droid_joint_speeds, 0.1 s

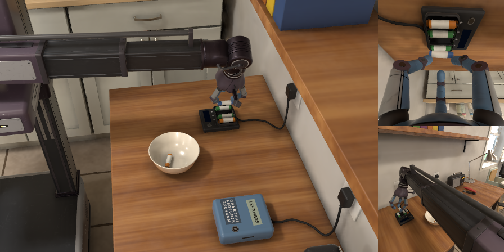R joints -85 187 181 23 -93 -157, 28 801 94, -40 -2 -92, -43 -88 20, 37, tips 0 -28 146, 24 18 147, -18 10 144. Torso joints 600. Camera 1065 525 976, -71 11 -69, 15 99 0

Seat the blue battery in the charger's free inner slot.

[0.00, 0.000, 0.000, -0.01, 0.00, 0.00, 0.85, 0.000, 0.000, 0.000, 0.000, 0.000, 0.000, 0.000, 0.000, 0.000, -0.099]
